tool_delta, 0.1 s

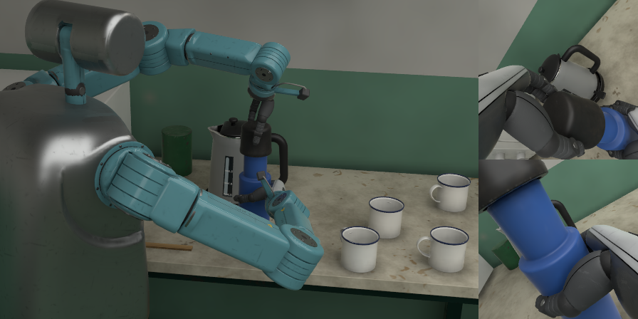R 34 812 1728, -75 34 57, 61 1 80, 59, tips 15 13 123, 21 93 127, 4 81 125. L 49 651 1716, -19 98 0, 1 0 -100, 65, tips 15 -6 125, 21 -87 125, 3 -85 125. Camera 952, 1 39 92, 100 -2 0

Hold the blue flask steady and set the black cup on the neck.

R500500500500500500487t502536491i500488502m500486497 L501500506499500500485t501462493i499528496m501512498
